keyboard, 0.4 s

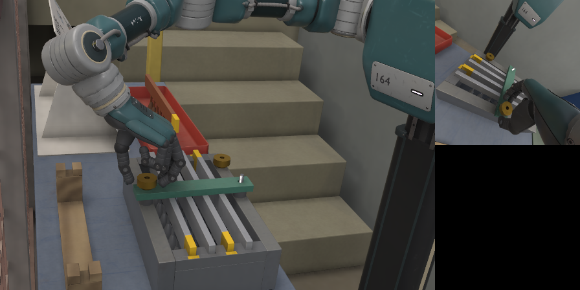R -71 428 766, 0 100 -2, 98 0 18, 37, tips 15 21 124, 24 73 125, 7 73 125, -10 40 64, -21 39 56. Base. Camera 549, 4 43 90, 100 -10 0

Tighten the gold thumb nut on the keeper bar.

> a1 s2 q49 x1 ring 0 0 1 little 0 0 1
